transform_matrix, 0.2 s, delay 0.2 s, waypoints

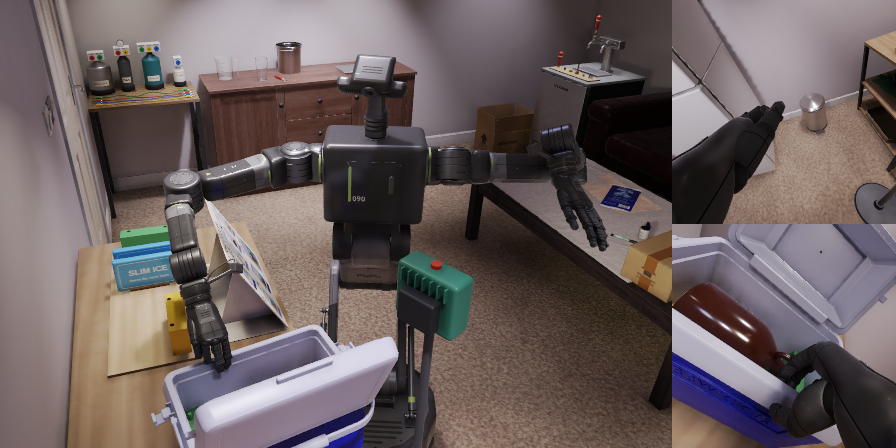R 581 -332 950, 7 4 -100, 86 51 9, 16, tips 15 31 124, 23 61 125, 6 62 125, -10 40 60, -21 40 55. L 340 424 1162, 16 -26 -95, -83 -56 1, 29, tips 55 -104 74, 26 -143 97, 4 -153 102, -17 -145 98, -40 -123 85. Base. Camera 1492 -26 1817, -87 -5 -49, -6 100 0
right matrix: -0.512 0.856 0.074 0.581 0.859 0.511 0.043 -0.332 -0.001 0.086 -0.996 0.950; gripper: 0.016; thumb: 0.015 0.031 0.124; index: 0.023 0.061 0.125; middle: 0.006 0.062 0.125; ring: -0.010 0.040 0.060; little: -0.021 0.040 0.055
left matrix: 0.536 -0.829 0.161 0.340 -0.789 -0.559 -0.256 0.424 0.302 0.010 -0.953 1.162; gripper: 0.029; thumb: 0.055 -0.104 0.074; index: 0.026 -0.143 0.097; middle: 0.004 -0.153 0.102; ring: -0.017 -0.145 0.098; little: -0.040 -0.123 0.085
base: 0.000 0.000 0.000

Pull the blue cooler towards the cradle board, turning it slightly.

right matrix: -0.465 0.882 0.078 0.562 0.885 0.464 0.038 -0.336 -0.003 0.086 -0.996 0.953; gripper: 0.002; thumb: 0.016 0.047 0.118; index: 0.021 0.050 0.121; middle: 0.006 0.051 0.120; ring: -0.010 0.041 0.057; little: -0.021 0.041 0.051
left matrix: 0.535 -0.829 0.161 0.342 -0.789 -0.559 -0.256 0.424 0.302 0.010 -0.953 1.161; gripper: 0.030; thumb: 0.056 -0.104 0.074; index: 0.027 -0.143 0.097; middle: 0.004 -0.154 0.101; little: -0.039 -0.122 0.086
